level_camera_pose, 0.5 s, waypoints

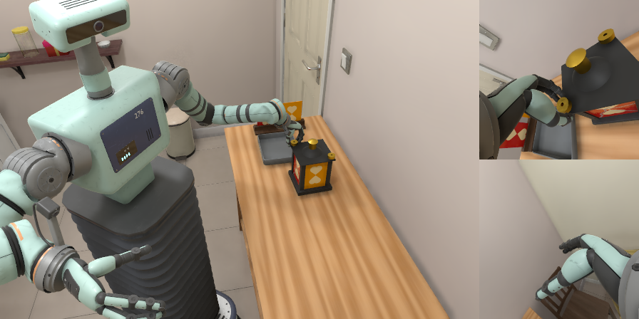R -151 426 270, 90 26 35, 36 -1 -93, 81, tips 13 -10 103, 18 89 104, 3 90 105. L 165 829 1108, 0 100 1, -81 0 -59, 34, tips 13 -16 105, 20 -62 105, 5 -63 105. Base. Camera 1008, -4 63 77, 100 6 0
R462606318590526535536499407081t500500500i500500500m500500500 L541707527500600501419500441034t500500500i500500500m500500500 B500500500

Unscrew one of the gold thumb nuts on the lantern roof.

L541707527499600500407499536034t500499500
